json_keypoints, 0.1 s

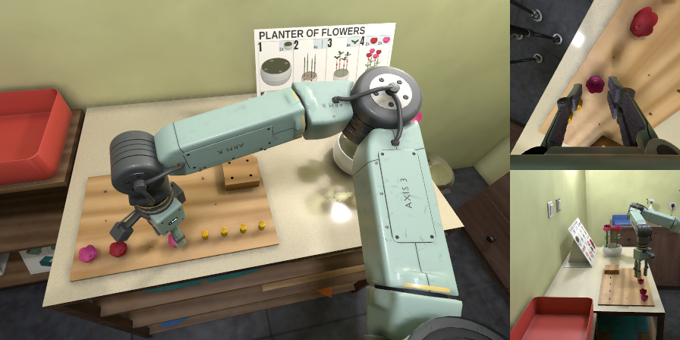R 439 373 71, 0 -1 -100, 58 81 -1, 43. Base. Camera 229 197 629, 59 3 -81, 13 -99 6
{"arm": {"points": [439.1, 373.8, 191.3, 420.6, 347.4, 71.5, 457.3, 398.9, 71.1]}, "base": [0.0, 0.0, 0.000]}

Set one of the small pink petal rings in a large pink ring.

{"arm": {"points": [441.8, 371.2, 182.3, 422.8, 346.2, 62.2, 460.3, 397.2, 62.4]}}
